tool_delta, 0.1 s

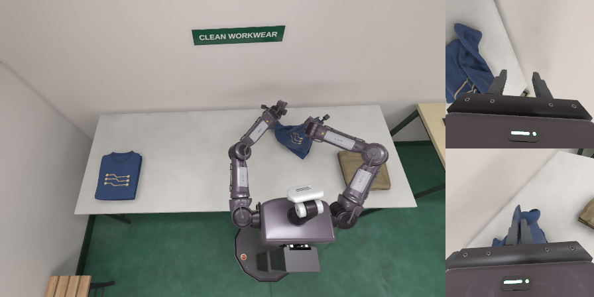R 514 1227 765, 39 64 66, 74 22 -64, 4. L 338 1246 887, 48 64 60, 30 -76 57, 51. Base. Camera 1554, -4 90 44, 100 4 0

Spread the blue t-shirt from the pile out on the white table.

R500500500500500500496 L500501495
